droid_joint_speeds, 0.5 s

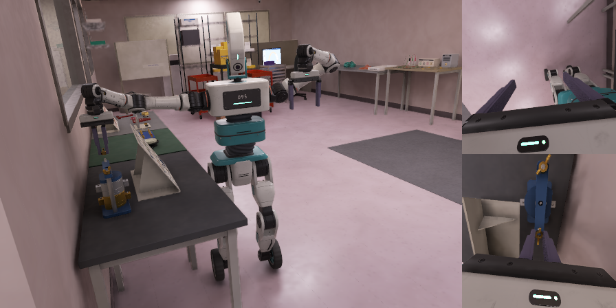R joints 115 76 -92 49 -100 111 -33, 375 -689 1093, 0 0 -100, 8 -100 0, 19. L joints 152 61 -115 118 129 -104 55, 311 275 1174, 0 0 -100, 0 -100 0, 128. Torso joints 383. Base. Camera 1838 -432 1498, -93 19 -32, 23 97 -7

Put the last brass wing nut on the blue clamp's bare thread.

[0.01, 0.01, 0.00, 0.01, 0.00, 0.00, 0.00, 0.92, 0.01, 0.01, 0.00, 0.01, 0.01, 0.00, 0.01, 0.00, 0.000, 0.001, 0.000, 0.001]
